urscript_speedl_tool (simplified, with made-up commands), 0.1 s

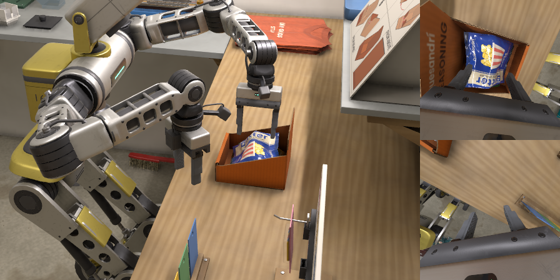R -43 795 1128, 0 100 0, 55 0 -83, 60. L 126 836 1365, -4 98 -17, -98 0 19, 76. Base. Camera 950, 0 53 85, 100 -1 0

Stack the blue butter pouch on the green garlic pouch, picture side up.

right: speedl(in_tool([0.000, 0.000, 0.000, 0.00, 0.00, 0.00]), a=5)
right: rq_move(117)
left: speedl(in_tool([-0.114, 0.006, -0.036, 0.00, -0.04, -0.20]), a=5)
left: rq_move(79)
set_base([0.000, 0.000, 0.00])
